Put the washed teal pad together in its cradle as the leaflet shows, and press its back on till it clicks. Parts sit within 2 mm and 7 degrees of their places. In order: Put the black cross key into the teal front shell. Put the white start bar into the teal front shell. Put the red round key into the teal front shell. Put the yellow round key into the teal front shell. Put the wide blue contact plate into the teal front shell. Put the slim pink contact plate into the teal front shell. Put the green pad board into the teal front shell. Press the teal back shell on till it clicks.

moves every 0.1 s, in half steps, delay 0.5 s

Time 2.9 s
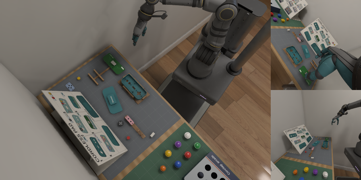C567 R507748417500600500443500418033t513507605i513570605m505537563e596698428

R466594367499488502500
R466596367499488502500
R466598367499488502500
R466596367499490502500
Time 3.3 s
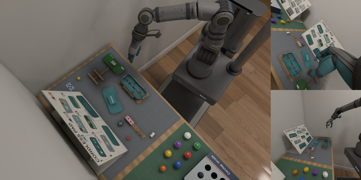C567 R502758394501600500449501414018t513517604i513560605m505537562e588697415

R468592368499490502500
R468588368499488502500
R469586374499488502500
R472586387499490502500
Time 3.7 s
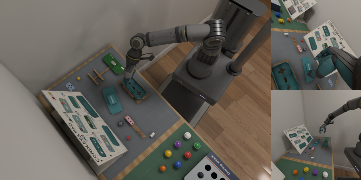C567 R496773372501600501455501411026t512513604i513566605m505537563e577702393

R477588408497492501500e459572446
R484584437
R490580464
R494566484
